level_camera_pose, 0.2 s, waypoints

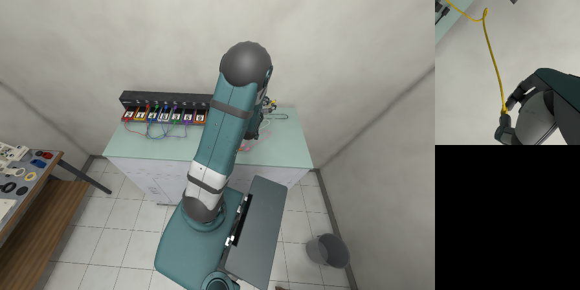R 266 516 613, 91 -3 40, -40 1 91, 2, tips 16 34 107, 19 57 108, 6 46 63. Base. Head -66 55. Camera 784, 0 82 57, 100 0 0
R567629403591497540460501591002t500500500i500500500m500500500 B500500500 E500500

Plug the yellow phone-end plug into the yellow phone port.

R570616403591481537462501593000t502509493i503486491m500500499
